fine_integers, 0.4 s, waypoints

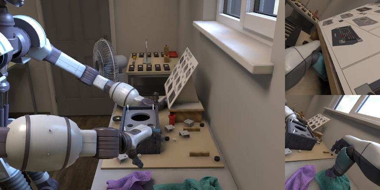R 652 -350 1037, 31 34 -89, 59 66 46, 81, tips 21 7 153, 34 109 155, 9 108 155. L 872 436 886, 97 -5 -23, -5 -100 -2, 110, tips 22 7 153, 33 -123 156, 9 -124 154. Base. Camera 657 -1186 1588, -2 93 -37, 100 1 -3
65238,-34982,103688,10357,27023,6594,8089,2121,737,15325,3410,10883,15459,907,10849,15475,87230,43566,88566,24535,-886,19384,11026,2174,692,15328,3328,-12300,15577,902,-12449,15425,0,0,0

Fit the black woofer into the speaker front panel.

65266,-34983,103667,10358,27023,6593,8071,2127,745,15327,3407,10865,15460,901,10912,15472,87162,43477,88475,24516,-907,19410,9632,2085,-164,15337,3352,-12383,15484,898,-11637,15423,1,5,-2
